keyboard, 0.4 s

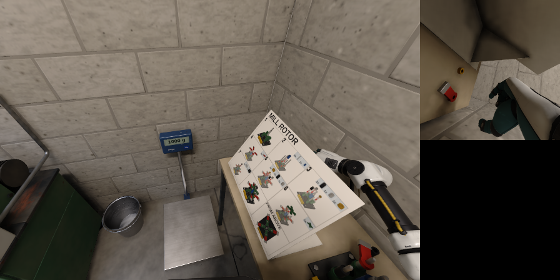R 476 551 502, 32 57 75, -92 0 39, 32, tips 16 14 124, 15 80 125, 6 43 74, -10 40 66, -21 39 60. Base. Camera 696, 0 65 76, 100 0 0

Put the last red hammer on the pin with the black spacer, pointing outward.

> a4 f74 w20 q2 x1
